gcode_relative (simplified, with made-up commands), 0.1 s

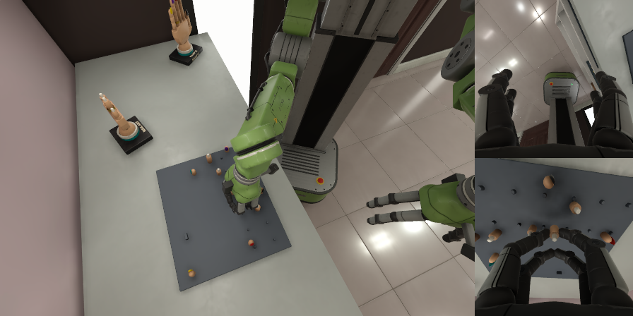R 571 -270 58, 11 -13 -99, 75 66 0, 10, tips 18 -12 147, 18 14 147, -18 6 143, -18 -5 143. L 562 106 166, 0 0 -100, 0 -100 0, 126, tips 18 74 147, 18 -74 147, -18 -74 147, -18 74 147. Base. Camera 752 -218 638, -47 -13 -87, -24 97 -1

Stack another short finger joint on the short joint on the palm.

T1 G91 G1 X-5.2 Y-15.5 Z11.7 A0.5 B0.5 C4.0 S0.0
